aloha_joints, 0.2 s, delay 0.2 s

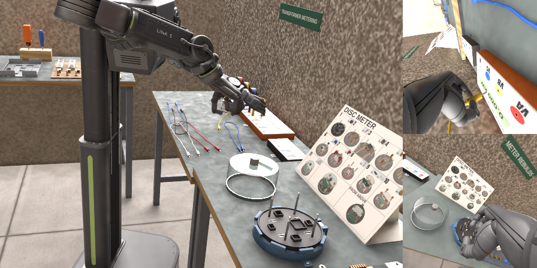R joints 22 111 -33 135 74 -38 39, 396 -342 352, 0 0 -100, 98 17 0, 12, tips 14 22 91, 14 57 92, 5 37 62, -8 34 55, -18 33 50. L joints -2 50 -15 77 128 -14 -149, 529 447 95, 75 38 -54, -48 88 -3, 2, tips 16 -26 91, 16 -43 92, 6 -38 53, -9 -36 47, -18 -35 43. Torso joints 866. Base. Camera 454 -1341 731, -11 91 -40, 98 16 8
[-0.029, 0.879, -0.268, 1.342, 2.238, -0.240, -2.596, 0.03, 0.016, -0.026, 0.091, 0.016, -0.043, 0.092, 0.006, -0.038, 0.053, -0.009, -0.036, 0.047, -0.018, -0.035, 0.043, 0.385, 1.943, -0.568, 2.364, 1.291, -0.655, 0.681, 0.15, 0.014, 0.022, 0.091, 0.014, 0.057, 0.092, 0.005, 0.037, 0.062, -0.008, 0.034, 0.055, -0.018, 0.033, 0.050, 0.866, 0.000, 0.000, 0.000]

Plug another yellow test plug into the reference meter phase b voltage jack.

[-0.024, 0.819, -0.235, 1.294, 2.227, -0.268, -2.653, 0.00, 0.016, -0.037, 0.085, 0.018, -0.034, 0.086, 0.005, -0.038, 0.053, -0.009, -0.036, 0.046, -0.018, -0.035, 0.043, 0.385, 1.942, -0.569, 2.364, 1.289, -0.654, 0.682, 0.15, 0.014, 0.021, 0.091, 0.015, 0.057, 0.092, 0.005, 0.037, 0.062, -0.008, 0.033, 0.055, -0.018, 0.033, 0.050, 0.866, 0.000, 0.000, 0.000]
